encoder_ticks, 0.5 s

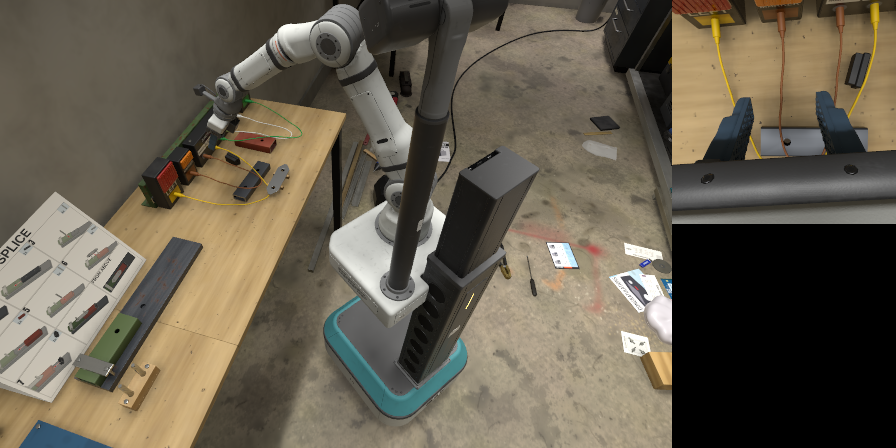R joints -27 25 103 10 26 -17, 605 296 211, 37 27 -89, 60 -80 0, 50. Torso joints 487. Base. Camera -406 578 985, 51 -37 -77, -60 -80 -2
1741,2330,3215,2159,2345,1849,50,487,0,0,2048

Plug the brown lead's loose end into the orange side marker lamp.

done
